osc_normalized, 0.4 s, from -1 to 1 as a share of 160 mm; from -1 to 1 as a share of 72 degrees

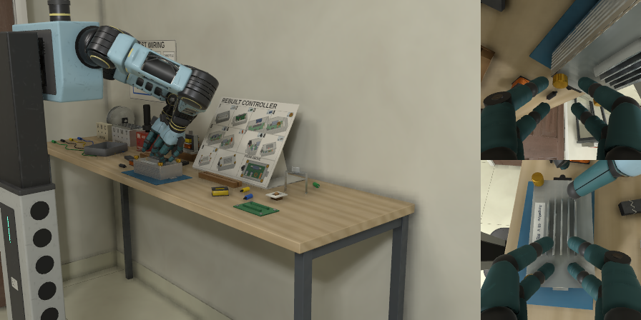R 380 -48 77, -1 58 -82, 100 1 0, 16, tips 19 -16 131, 19 16 131, -19 16 131, -19 -16 131. L 412 85 76, -30 40 -87, -79 -61 0, 33, tips 18 28 132, 19 -22 131, -19 -22 131, -19 21 131. Base. Camera -717 -1578 461, 68 70 -21, 72 -69 -1

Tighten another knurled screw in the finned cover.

[0.000, 0.000, 0.000, 0.000, 0.000, 0.000, 0.72, 0.000, 0.000, 0.000, 0.000, 0.000, 0.000, 0.000, 0.000, 0.000, 0.000, 0.000, 0.000, -0.016, -0.019, 0.015, -0.001, 0.000, 0.245, 0.47, 0.000, -0.012, -0.004, 0.000, 0.000, 0.000, 0.000, 0.000, 0.000, 0.000, 0.000, 0.000, 0.000, 0.000, 0.000]
